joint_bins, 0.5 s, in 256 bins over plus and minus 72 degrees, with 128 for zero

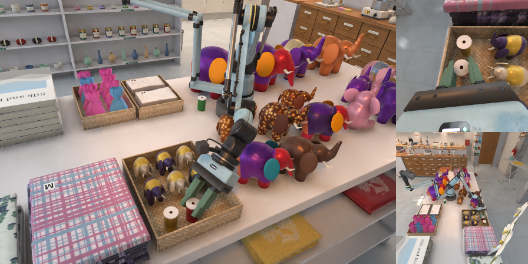R joints -10 42 142 -33 57 -130, 544 -1 49, 61 -36 -71, -50 -86 0, 31. Camera 955 112 565, -79 -21 -58, -30 95 6

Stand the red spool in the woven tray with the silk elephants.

128 128 128 128 128 128 115
